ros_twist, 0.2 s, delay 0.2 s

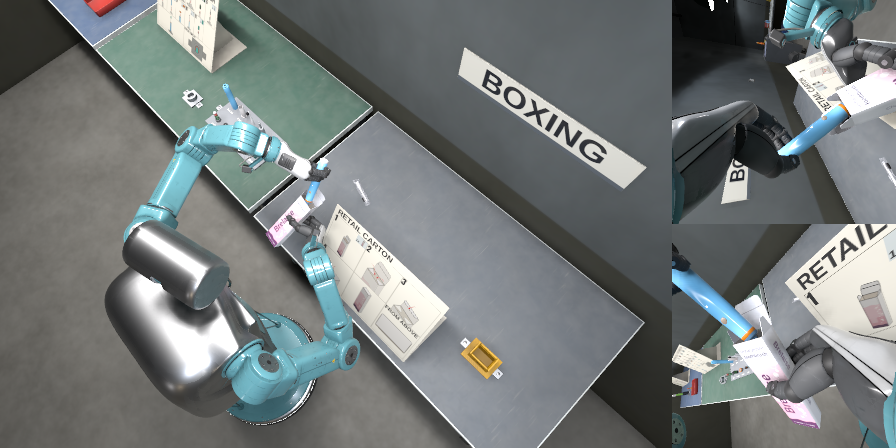R 427 50 1044, -9 99 -11, 70 -2 -72, 24, tips 16 26 125, 21 65 125, 4 65 126. L 545 55 1171, 63 -8 -77, -3 99 -12, 18, tips 16 -30 124, 21 -64 125, 4 -64 125. Base. Camera 233 -496 2217, 21 35 -91, 73 -68 -9

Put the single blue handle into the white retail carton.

right_twist: {linear: {x: 0.000, y: 0.000, z: 0.000}, angular: {x: 0.00, y: 0.00, z: 0.00}}
right_gripper: {position: 0.009}
right_thumb: {thumb_x: -0.005, thumb_y: -0.001, thumb_z: 0.001}
right_index: {index_x: 0.000, index_y: 0.000, index_z: 0.000}
right_middle: {middle_x: 0.000, middle_y: 0.000, middle_z: 0.000}
left_twist: {linear: {x: -0.082, y: -0.057, z: -0.078}, angular: {x: 0.47, y: -0.01, z: -0.49}}
left_gripper: {position: 0.004}
left_thumb: {thumb_x: 0.000, thumb_y: 0.000, thumb_z: 0.000}
left_index: {index_x: 0.000, index_y: 0.000, index_z: 0.000}
left_middle: {middle_x: 0.000, middle_y: 0.000, middle_z: 0.000}
cmd_vel: {linear: {x: 0.000, y: 0.000}, angular: {z: 0.00}}
